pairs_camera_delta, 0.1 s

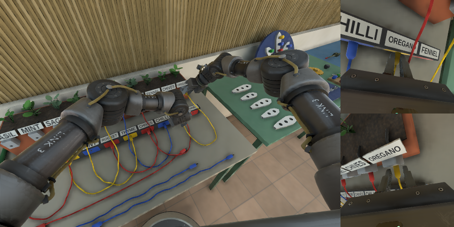R 96 -125 828, -47 32 82, 85 -7 52, 29. L 54 33 785, 7 13 99, 85 -52 0, 14. Base. Camera 647, 0 -67 -75

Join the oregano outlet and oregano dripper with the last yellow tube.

R: position x=+2 y=-4 z=-7 | L: position x=-2 y=-3 z=-6 rotation rx=+0.0 ry=-0.1 rz=+0.0 grip=+15 | base forward=+0 left=+0 turn_left=+0.0
